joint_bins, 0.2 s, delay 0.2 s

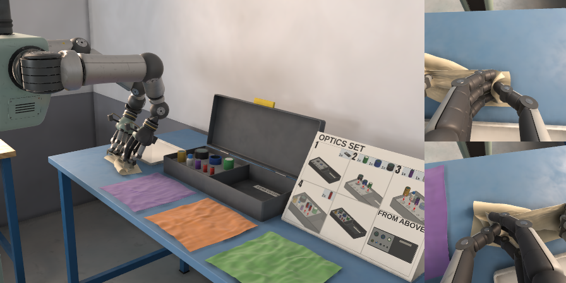R joints 91 6 -121 66 -67 45 70, 481 -23 40, -51 18 -84, 19 98 9, 0, tips 0 0 142, 23 -2 143, 0 15 149, -23 -3 143. L joints 94 5 -136 60 -71 52 43, 502 128 39, -54 -3 -84, 10 99 -9, 0, tips 0 5 143, 23 -8 146, 0 -12 147, -23 -6 145. Torso joints 787. Base. Camera -426 -1441 647, 66 69 -30, 73 -69 2

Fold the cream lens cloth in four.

136 135 136 154 126 109 141 0 128 128 128 128 128 128 128 128 128 128 128 128 136 144 143 161 129 103 150 0 128 128 128 128 128 128 128 128 128 128 128 128 128 128 128 128
